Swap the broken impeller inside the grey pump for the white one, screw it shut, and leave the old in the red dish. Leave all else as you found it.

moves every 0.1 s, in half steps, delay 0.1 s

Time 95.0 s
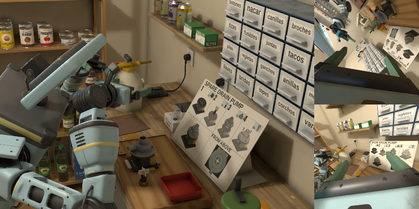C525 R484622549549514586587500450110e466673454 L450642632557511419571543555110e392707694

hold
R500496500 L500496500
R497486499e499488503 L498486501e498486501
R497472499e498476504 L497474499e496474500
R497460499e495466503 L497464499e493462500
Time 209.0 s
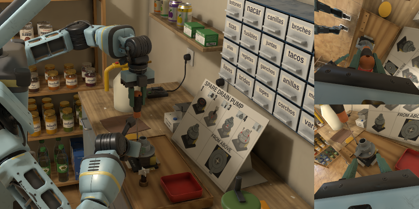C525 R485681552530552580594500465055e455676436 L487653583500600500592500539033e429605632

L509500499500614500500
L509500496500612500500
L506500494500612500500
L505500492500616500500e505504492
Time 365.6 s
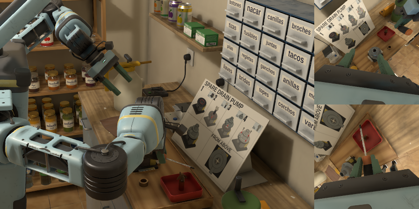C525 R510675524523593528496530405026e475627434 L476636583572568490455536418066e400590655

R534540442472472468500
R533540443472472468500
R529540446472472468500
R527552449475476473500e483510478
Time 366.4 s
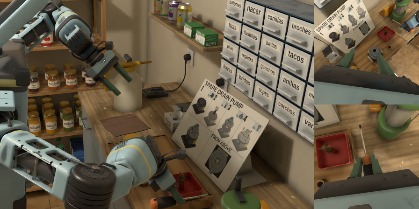C525 R523698500552585510535490407026e468633424 L476636583572569490455536418066e400590655

R505548482 L500498500500500500500
R504536488
R503522493
R501510497
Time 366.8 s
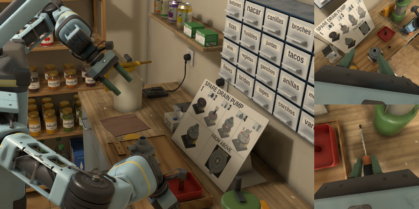C525 R524709496552585510535489407026e467637424 L476636583572568491455536418066e400590655

hold
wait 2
R500500500
R500504500
R500506500
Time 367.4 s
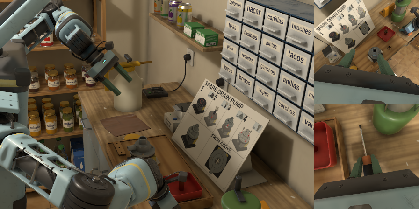C525 R524711496552585510534489407026e467638424 L477636583572569490455536418066e400590655

R500508500
R500508500
R500510500
R500510500
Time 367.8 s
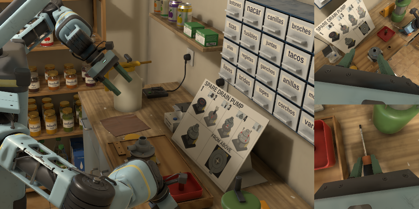C525 R524713495552585510534489407026e467638424 L477636583572569490455536418066e400590655

R498510501
R498508501
R500508500
R502508499
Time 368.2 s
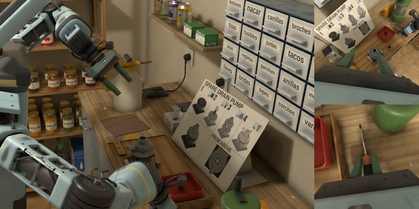C525 R524715496552585510534489407026e467639424 L477636583572569490455536418066e400590655

R500506500
R500504500
R500504500
hold
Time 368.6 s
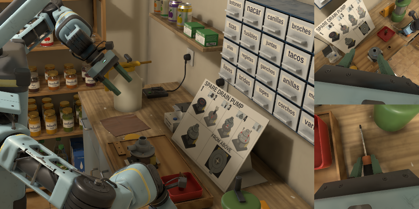C525 R524716495552585510534489407026e467640425 L477636583572569490455536418066e400590655

hold
R498502501500500500514
hold
hold
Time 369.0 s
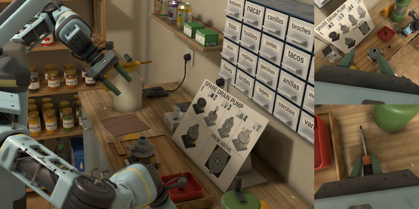C525 R524717496553585510534489407033e467640425 L477636583572569490455536418066e400590655

hold
hold
hold
R499498498
R494490499
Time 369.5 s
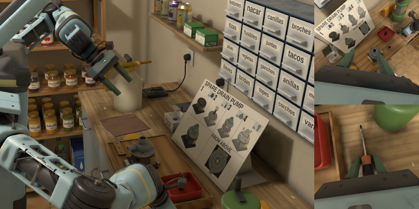C525 R524717496553585510534489407040e467640425 L477636583572569490455536418066e400590655

R486478497500500500513
R475458495
R462436493502500499500e483468470
R455414493505500497500
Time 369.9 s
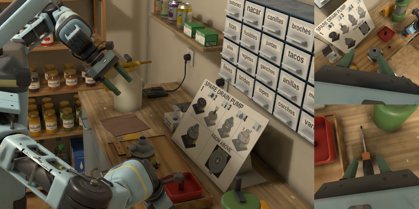C525 R520710495553584510534489407053e466638422 L477636583572569490455536418066e400590655

R452398493510498494500
R453390494512498490500
R456388495514500489500
R461396494514500489500
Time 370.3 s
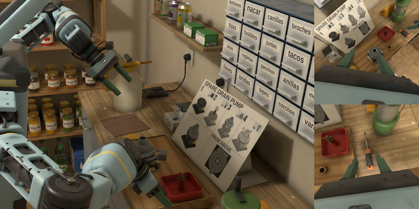C525 R510687493558580517535494406053e458631412 L477636583572569490455536418066e400590655

R466408496513498491500
R477436498508500495500
R487462499505500497500
R494484499
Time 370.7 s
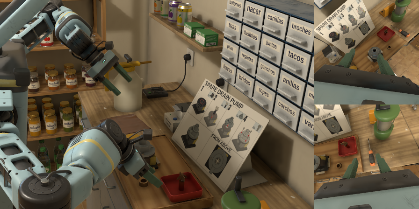C525 R503670492562575523535500406053e450626405 L476636583572568490455536418066e400590655

hold
hold
hold
hold
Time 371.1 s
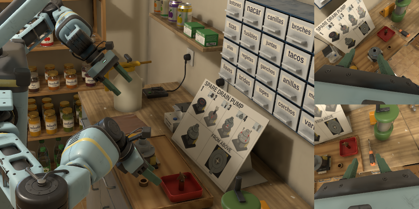C525 R503669492563574524535500406053e449626404 L477636583572569490455536418066e400590655

hold
hold
hold
hold
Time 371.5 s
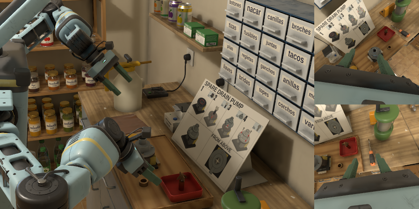C525 R503669492563574524535500406053e449626404 L477636583572569490455536418066e400590655

done
